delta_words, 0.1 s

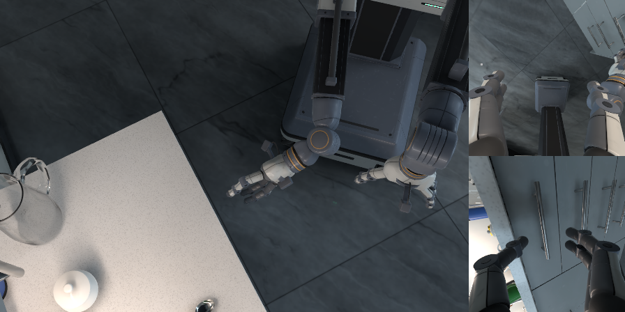R -46 1236 365, -81 46 -37, 44 89 14, 59, tips 0 -39 145, 12 37 147, -12 37 147. L 283 1054 318, 0 100 0, -95 0 30, 126, tips 0 75 145, 12 -74 147, -12 -74 147. Camera 2072, -5 93 35, 100 5 0

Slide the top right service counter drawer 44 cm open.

R left 7 down 7 near 8 tipnear 1 ccw 4 tipleft 6 close 1t500500500i500500499m500500499 L right 0
